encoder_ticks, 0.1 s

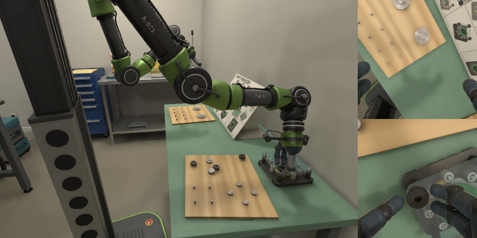R joints 11 27 57 -31 -95 -71, 589 -361 82, 5 11 -99, 49 86 12, 30, tips 0 -24 145, 12 23 146, -12 23 146. L joints 17 5 123 38 -97 127, 515 280 306, 17 3 -98, 65 -75 10, 111, tips 0 65 146, 12 -64 147, -12 -64 147. Torso joints 825. Base. Camera 74 -748 515, 30 86 -41, 94 -34 -3
2173,2354,2693,1693,970,1242,30,0,-24,145,12,23,146,-12,23,146,2243,2106,3452,2475,946,3489,111,0,65,146,12,-64,147,-12,-64,147,825,0,0,2048

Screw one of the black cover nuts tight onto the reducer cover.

2170,2295,2779,1669,1156,913,30,0,-25,145,12,24,146,-12,23,146,2243,2106,3451,2475,946,3489,112,0,65,146,12,-65,147,-12,-64,147,825,0,0,2048
